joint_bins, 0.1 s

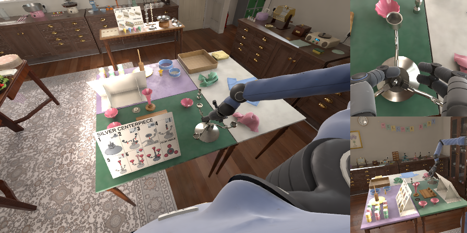R joints 90 80 -122 126 -44 -42 -139, 591 -529 111, 46 -14 -88, -18 -98 6, 38, tips 0 -31 159, 15 30 160, -15 30 160. Torso joints 827. Base. Head -24 49. Camera 122 -66 862, 60 -25 -76, -41 -91 -2

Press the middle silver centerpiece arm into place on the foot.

130 128 130 130 121 129 132 82 128 126 128 128 130 128 128 130 128 128 128 128 128 128 128
